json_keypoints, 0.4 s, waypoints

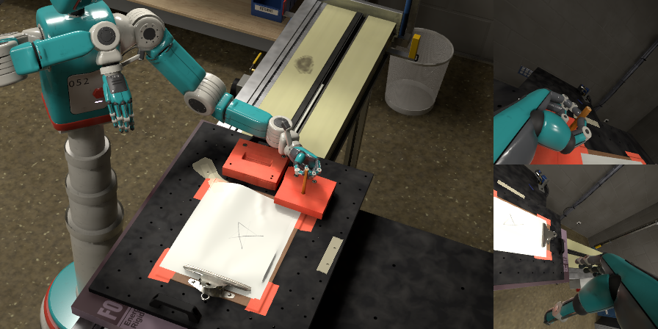R 321 21 321, 0 0 -100, 100 0 0, 63, tips 10 -8 81, 14 69 82, 3 70 83, -8 70 80, -19 69 68. L 434 402 124, 85 -52 -2, -52 -85 5, 0, tips 12 -22 72, 12 -35 73, 4 -29 42, -6 -27 38, -14 -27 34. Camera 1568 -301 1414, -65 32 -69, 39 92 5
{"right": {"points": [321.3, 21.3, 440.8, 279.3, 21.0, 321.0, 362.7, 21.1, 320.7], "thumb": [9.8, -7.6, 81.3], "index": [13.9, 69.4, 82.1], "middle": [2.6, 69.8, 82.7], "ring": [-8.3, 70.1, 80.3], "little": [-18.6, 68.6, 67.6]}, "left": {"points": [331.8, 464.5, 125.5, 428.9, 393.2, 124.0, 439.3, 410.2, 123.1], "thumb": [11.8, -22.2, 71.9], "index": [12.3, -34.8, 73.2], "middle": [4.5, -28.8, 41.5], "ring": [-6.4, -27.3, 37.9], "little": [-14.1, -27.1, 33.9]}}

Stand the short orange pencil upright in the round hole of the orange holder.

{"right": {"points": [321.0, 21.2, 440.8, 279.1, 21.0, 320.9, 362.5, 21.2, 320.8]}, "left": {"points": [331.0, 463.8, 124.9, 427.9, 392.3, 122.1, 438.6, 409.8, 121.2], "thumb": [12.1, -28.6, 68.4], "index": [14.0, -28.1, 68.9], "ring": [-6.6, -26.5, 38.2], "little": [-13.7, -26.6, 34.3]}}
